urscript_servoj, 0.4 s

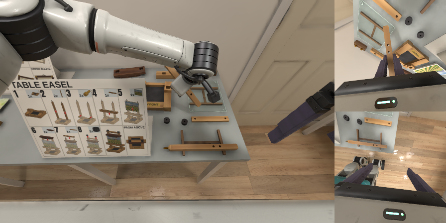R joints 95 81 -67 136 -68 108 -120, 276 -309 263, 0 0 -100, 0 -100 0, 128. L joints 103 -3 -110 86 -113 73 -39, 549 -68 159, 58 3 -82, -58 72 -38, 19. Torso joints 361. Base. Head 0 54. Camera 143 0 540, 59 0 -81, 0 -100 0
servoj([1.6632, 1.4080, -1.1664, 2.3819, -1.1843, 1.8902, -2.0957]) # right
rq_move(0) # right
servoj([1.7894, -0.0530, -1.9243, 1.5045, -1.9642, 1.2688, -0.6782]) # left
rq_move(217) # left
set_torso([0.361])
set_base([0.000, 0.000, 0.0000])
set_head([-0.0044, 0.9401])

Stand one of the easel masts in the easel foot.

servoj([1.8464, -0.0385, -2.0345, 1.5590, -2.1200, 1.2354, -0.7904]) # left
rq_move(255) # left
